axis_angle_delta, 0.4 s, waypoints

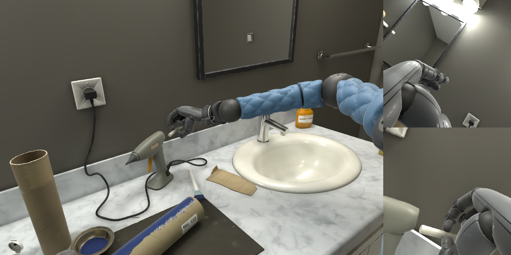R 580 -615 162, 60 -4 -80, 69 -47 55, 0, tips 17 34 108, 25 55 109, 6 45 65, -13 42 58. L 489 102 402, 8 -100 -3, -90 -6 -43, 96, tips 17 13 122, 29 -106 124, 6 -107 125, -18 -107 121. Camera 325 196 515, 22 -90 -37, -98 -21 -5

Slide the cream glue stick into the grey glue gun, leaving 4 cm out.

right position: 2.6 -0.9 0.0; rotation: -0.13 -0.97 -0.22 2.2; thumb: 0.1 0.4 -0.2; index: 0.0 -0.5 -0.3; middle: 0.0 0.0 0.0; ring: 0.0 -0.1 0.1
left position: 0.0 0.0 0.0; rotation: -0.82 -0.44 -0.38 0.1
